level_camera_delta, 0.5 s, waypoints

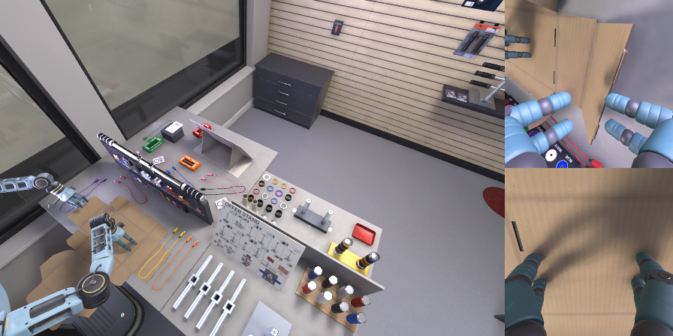R -654 1136 391, 0 100 1, -85 0 52, 112, tips 19 -66 131, 19 66 131, -19 66 131, -19 -66 131. L -911 1087 563, 52 84 -18, -79 55 27, 34, tips 19 24 108, 19 -26 111, -19 -26 111, -19 27 111. Base. Camera 1930, 2 79 62, 100 -3 0

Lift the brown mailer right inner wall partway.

R499511500499500500490t500508503i500496502m500499501r500510503 L480529514499499499503t500503504i500499500m500499500r500499499 B500500500
